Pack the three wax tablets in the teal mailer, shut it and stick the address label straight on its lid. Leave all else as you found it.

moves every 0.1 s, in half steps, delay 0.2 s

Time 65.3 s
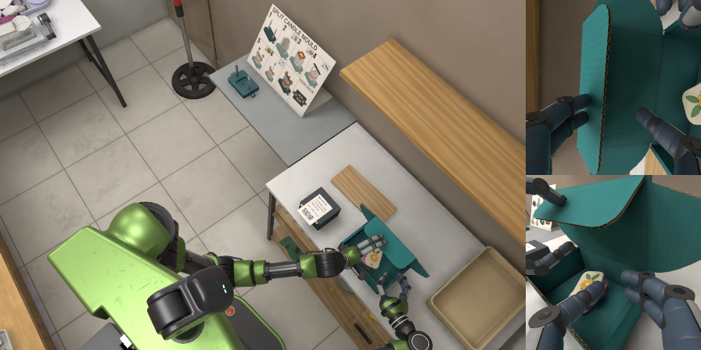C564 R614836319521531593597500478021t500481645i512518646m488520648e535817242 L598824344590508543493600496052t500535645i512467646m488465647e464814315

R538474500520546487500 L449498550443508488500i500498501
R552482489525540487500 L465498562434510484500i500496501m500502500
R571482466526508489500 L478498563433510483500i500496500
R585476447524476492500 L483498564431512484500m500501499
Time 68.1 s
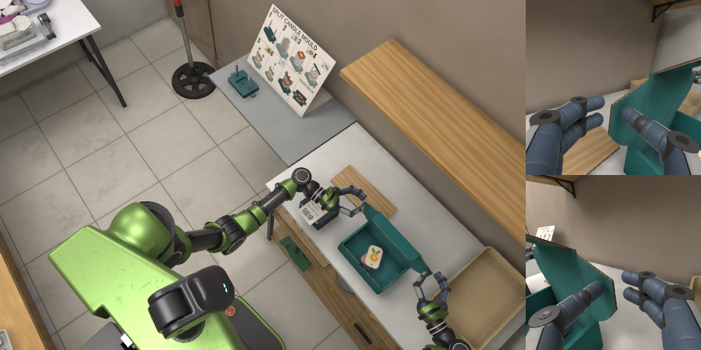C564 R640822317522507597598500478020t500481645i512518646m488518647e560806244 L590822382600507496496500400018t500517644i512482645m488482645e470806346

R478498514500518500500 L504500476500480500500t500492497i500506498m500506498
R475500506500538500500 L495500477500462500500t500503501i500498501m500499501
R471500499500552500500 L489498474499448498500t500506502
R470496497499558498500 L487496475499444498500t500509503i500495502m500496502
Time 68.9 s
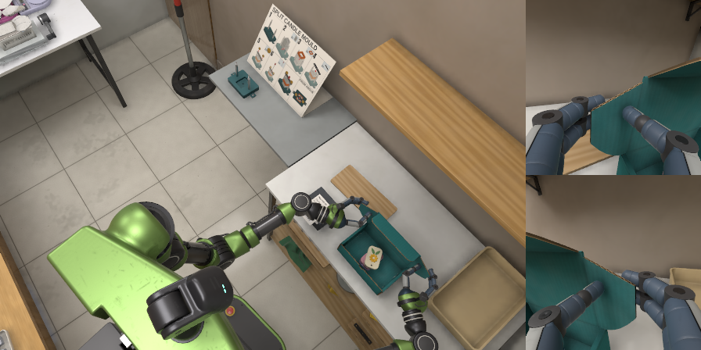C564 R633822320554508584584500446021t500481645i512518646m488520647e535817242 L592822375595508529529500404023t500520646i512481647m488479647e460814330

R485498502500528500500i500499500 L496498486501470497500i500502499m500504499
Rm500495498 Lt500499500m500505499
R496498500502504499500
Rt500501500 Lt500498499m500505498
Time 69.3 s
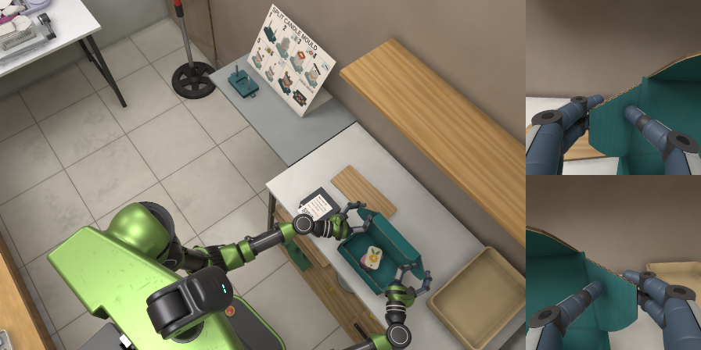C564 R631822320574508567567500426022t500480645i512519647m488520647e520819239 L591822373584507554554500416025t500522646i512481647m488479647e455816323

Rm500495499 Lt500497499m500505498
Ri500496500m500499500 Lt500495498i500503499m500505498
R496498500i500495500 L497498495t500489497i500507498m500508498
R493498500i500499500 Lt500484494i500512496m500512496
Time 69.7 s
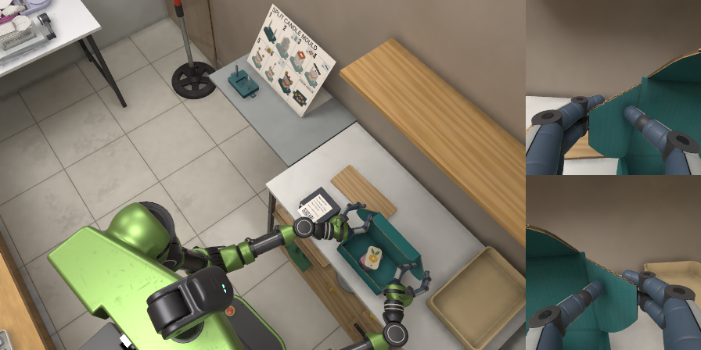C564 R631822320575507566566500425021t500481646i512518647m488519646e520819239 L591822373583507555555500416023t500521646i512482646m488481647e455816323

R491498501t500507497i500497498m500494498 L494498494t500484494i500512496m500514496
Rt500514495i500492497m500489497 L495498496i500511496m500512496
R493500500t500517493i500488495m500486495 Li500510497m500511497
R494500499t500512495 L496498498t500492497
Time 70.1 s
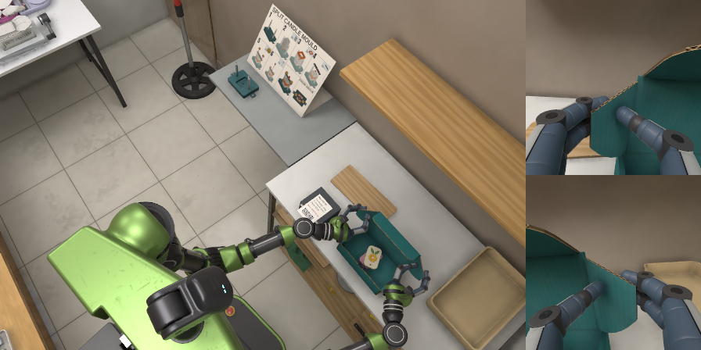C564 R630822320575507566566500425017t500483644i512516646m488518646e519819239 L591822372584507555555500416005t500510642i512489644m488488645e455817323

R493500497t500510496i500490496m500489496 L495498496t500491497
R493500497t500509497i500491497m500491497 L494500494i500509497
R491500496 L495500491m500509496
R488500496t500510496 L494500490t500490496i500509496m500510496
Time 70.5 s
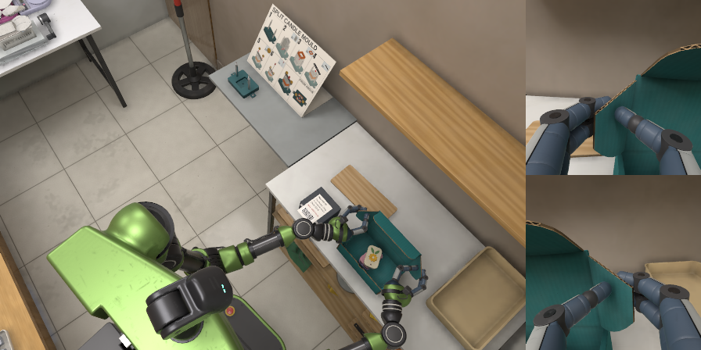C564 R629822321574507566567500425005t500489642i512511644m488512645e519819239 L590822371583507555555500416003t500510643i512491645m488490645e454817322

R485500498500500500500t500510496i500492497m500491497 L493498485500502500500
R482498502500496500500i500492497 L494498483500504500500i500509496
R480498505500494500500 L497498480500506500500t500491497i500509496m500510496
R479498508500490500500t500508497i500491497m500491497 L499498479500508500500
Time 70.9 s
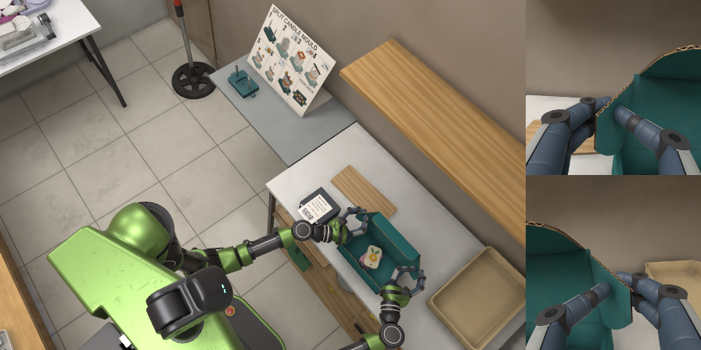C564 R628822320574507566567500425003t500491642i512510644m488511645e517819238 L590822370584507555555500416001t500509643i512491645m488490645e453817322

R476498510500488500500m500491497 L502498477500512500500i500510496
R477498512500484500500i500491497m500491497 L504498476500516500500m500510496
R479498515500482500500t500508497 L507498477500518500500t500491496
R482498516500484500500 L509498480500518500500t500490496m500508497
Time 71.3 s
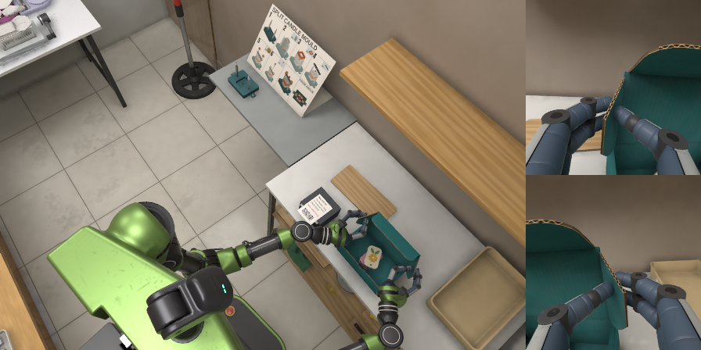C564 R624822321571507570570500429000t500493642i512508644m488509644e516819238 L590822366586507551551500414000t500508643i512492644m488492644e453817321

R489498512500488500500t500509496 L508498486
R493498507i500491497 L504500491
Rt500510496 Lt500489495m500507498
hold
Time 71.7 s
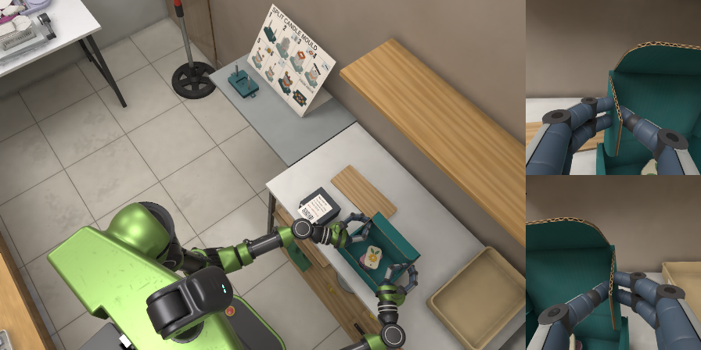C564 R621822324564507576577500436000t500492643i512508644m488508644e518819239 L592822363591507542542500409000t500509644i512493644m488493644e454817322

hold
R492502498 L492502495
R487504494 L489504493
R479510489501500497500 L480510487501502497500
